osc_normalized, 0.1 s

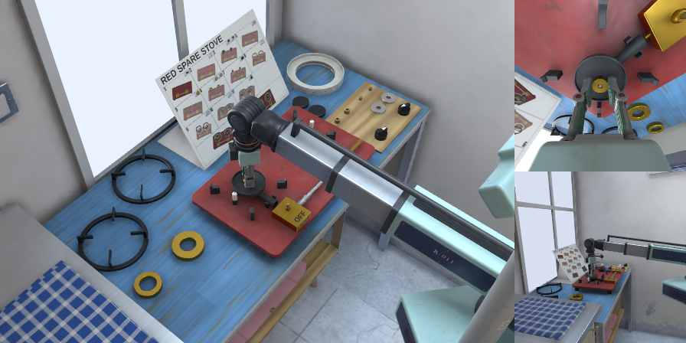R 539 514 97, 0 0 -100, -100 -3 0, 25. Base. Camera -433 630 1241, 65 -9 -75, -14 -99 0

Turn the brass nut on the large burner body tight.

[0.000, 0.000, 0.000, 0.000, 0.000, 0.000, 0.24, 0.000, 0.000, 0.000]
